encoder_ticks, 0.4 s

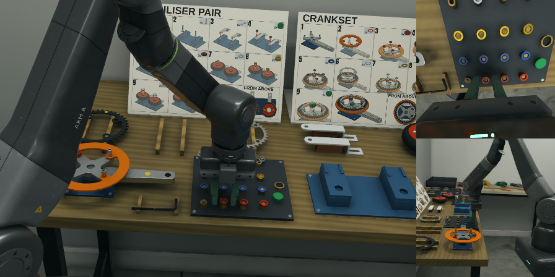R joints 45 44 92 0 43 -39, 349 -384 23, 0 0 -100, -11 -99 0, 28. Torso joints 478. Base. Camera -441 -231 737, 81 -11 -57, -10 -99 5
2562,2551,3100,2046,2539,1609,28,478,0,0,2048

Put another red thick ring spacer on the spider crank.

2563,2552,3100,2046,2540,1608,12,478,0,0,2048
